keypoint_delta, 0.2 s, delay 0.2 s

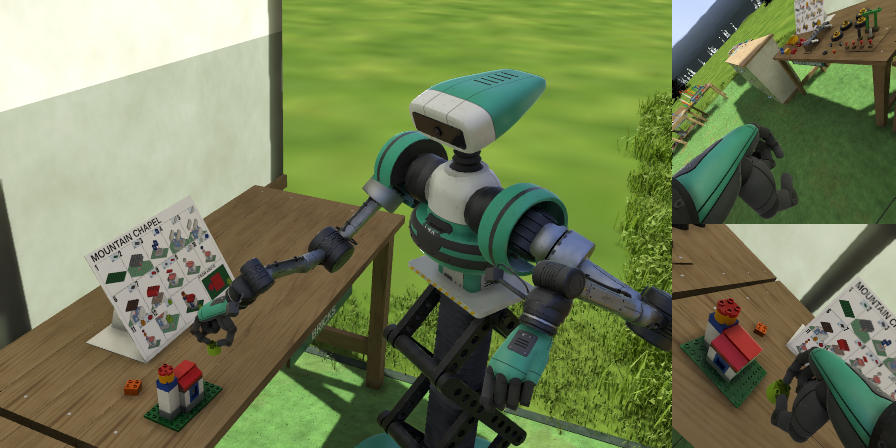R -257 916 1250, 0 100 1, -97 0 23, 8, tips 18 31 107, 18 62 109, 7 46 62, -10 43 56, -22 42 51. L 283 706 823, 0 100 0, 67 0 74, 12, tips 17 -27 107, 17 -66 108, 6 -43 74, -10 -40 66, -22 -39 60. Base. Camera 1798, 1 43 90, 100 -3 0

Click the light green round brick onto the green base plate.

R501565462490499498508499502t500509496i502491495m500500500r500500501l501500501 L500500500503500504497499497t500500500i500501499m500500499r500500500l500500500 B500500500
